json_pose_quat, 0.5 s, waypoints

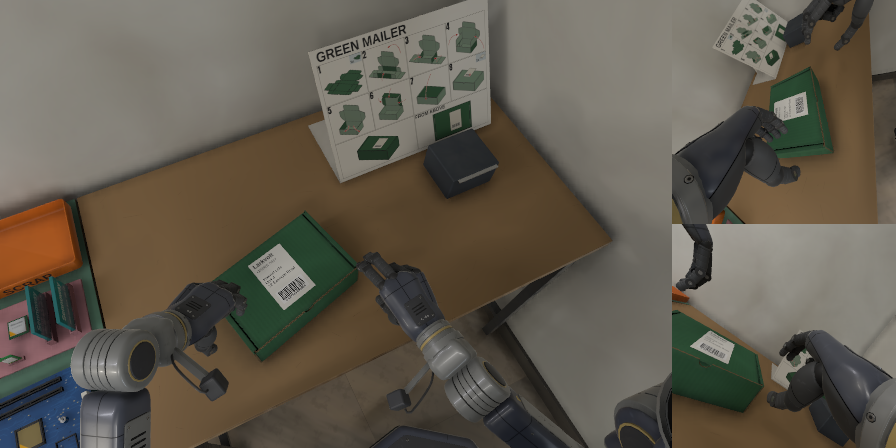R 462 -98 151, 71 -3 -71, 71 -3 71, 60, tips 15 9 124, 24 84 125, 6 84 125, -10 40 66, -22 39 59. L 532 151 167, 0 2 -100, -48 88 2, 56, tips 15 -12 124, 21 -82 125, 4 -83 126, -12 -82 122, -28 -84 110. Base. Camera 268 109 883, 39 -26 -88, -56 -83 -1
{"right": {"position": [0.462, -0.098, 0.151], "rotation": [0.275, 0.666, 0.641, 0.265], "gripper": 0.060, "thumb": [0.015, 0.009, 0.124], "index": [0.024, 0.084, 0.125], "middle": [0.006, 0.084, 0.125], "ring": [-0.010, 0.040, 0.066], "little": [-0.022, 0.039, 0.059]}, "left": {"position": [0.532, 0.151, 0.167], "rotation": [0.003, -0.247, 0.969, 0.010], "gripper": 0.056, "thumb": [0.015, -0.012, 0.124], "index": [0.021, -0.082, 0.125], "middle": [0.004, -0.083, 0.126], "ring": [-0.012, -0.082, 0.122], "little": [-0.028, -0.084, 0.110]}, "base": [0.000, 0.000, 0.000]}

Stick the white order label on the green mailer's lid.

{"right": {"position": [0.462, -0.098, 0.152], "index": [0.024, 0.083, 0.125], "middle": [0.006, 0.083, 0.125], "little": [-0.021, 0.039, 0.059]}, "left": {"position": [0.535, 0.246, 0.177], "rotation": [0.031, -0.301, 0.948, -0.098], "thumb": [0.014, -0.011, 0.124], "little": [-0.028, -0.085, 0.109]}, "base": [0.001, 0.000, 0.000]}
